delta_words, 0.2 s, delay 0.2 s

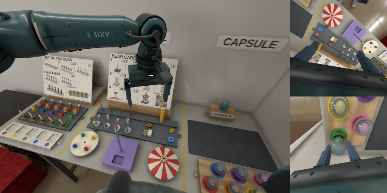R 522 545 88, 11 99 0, -2 0 100, 41. L 9 268 302, 0 100 0, -98 0 -17, 110. Base. Head -10 40. Camera 629, 0 64 77, 100 0 0

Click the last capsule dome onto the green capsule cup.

R down 9 away 1 tipaway 0 close 9 L right 0 B500500500 E499500
